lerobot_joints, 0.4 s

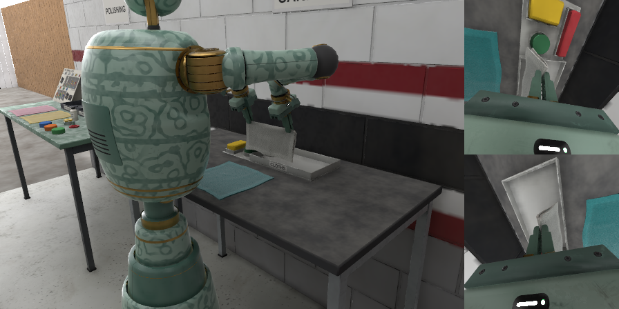R joints 97 31 -106 104 -137 84 146, 513 -123 176, 34 -1 -94, -94 2 -34, 4. L joints 84 27 -89 101 -151 99 134, 514 89 177, 35 0 -94, 94 -2 35, 4. Torso joints 384. Base. Camera -536 -982 546, 62 71 -33, 74 -67 -4
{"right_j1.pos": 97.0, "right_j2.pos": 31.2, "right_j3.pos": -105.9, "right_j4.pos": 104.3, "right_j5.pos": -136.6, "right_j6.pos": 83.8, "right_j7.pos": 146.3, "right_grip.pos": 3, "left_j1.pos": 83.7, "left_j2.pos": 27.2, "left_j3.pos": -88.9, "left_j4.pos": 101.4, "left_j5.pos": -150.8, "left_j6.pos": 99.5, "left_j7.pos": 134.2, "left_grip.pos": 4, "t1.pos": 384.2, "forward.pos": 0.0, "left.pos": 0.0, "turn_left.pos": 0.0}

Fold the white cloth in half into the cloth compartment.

{"right_j1.pos": 94.3, "right_j2.pos": 31.2, "right_j3.pos": -104.0, "right_j4.pos": 84.4, "right_j5.pos": -131.6, "right_j6.pos": 73.4, "right_j7.pos": 131.6, "right_grip.pos": 0, "left_j1.pos": 85.8, "left_j2.pos": 11.8, "left_j3.pos": -90.8, "left_j4.pos": 72.7, "left_j5.pos": -145.9, "left_j6.pos": 87.2, "left_j7.pos": 129.9, "left_grip.pos": 1, "t1.pos": 384.4, "forward.pos": 0.0, "left.pos": 0.0, "turn_left.pos": 0.0}
